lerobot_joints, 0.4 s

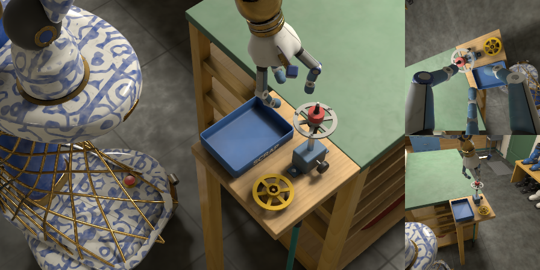R joints 112 -46 93 98 55 67 134, 563 95 260, 30 2 -95, -91 -29 -29, 54, tips 0 -38 147, 29 17 147, -29 16 147. Torso joints 508. Base. Camera 814 -584 1169, -31 47 -83, 87 49 -5
{"j1.pos": 112.4, "j2.pos": -45.6, "j3.pos": 93.4, "j4.pos": 98.4, "j5.pos": 55.2, "j6.pos": 66.7, "j7.pos": 134.2, "grip.pos": 38, "thumb_x.pos": 0.0, "thumb_y.pos": -38.4, "thumb_z.pos": 146.8, "index_x.pos": 29.0, "index_y.pos": 16.7, "index_z.pos": 146.9, "middle_x.pos": -28.9, "middle_y.pos": 16.3, "middle_z.pos": 146.9, "t1.pos": 507.8, "forward.pos": 0.0, "left.pos": 0.0, "turn_left.pos": 0.0}

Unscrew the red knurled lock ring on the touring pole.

{"j1.pos": 133.1, "j2.pos": -55.5, "j3.pos": 106.2, "j4.pos": 66.3, "j5.pos": 53.4, "j6.pos": 89.9, "j7.pos": 146.5, "grip.pos": 26, "thumb_x.pos": 0.0, "thumb_y.pos": -28.2, "thumb_z.pos": 144.7, "index_x.pos": 19.6, "index_y.pos": 11.0, "index_z.pos": 144.0, "middle_x.pos": -19.6, "middle_y.pos": 11.5, "middle_z.pos": 144.0, "t1.pos": 507.9, "forward.pos": -0.1, "left.pos": 0.0, "turn_left.pos": 0.0}
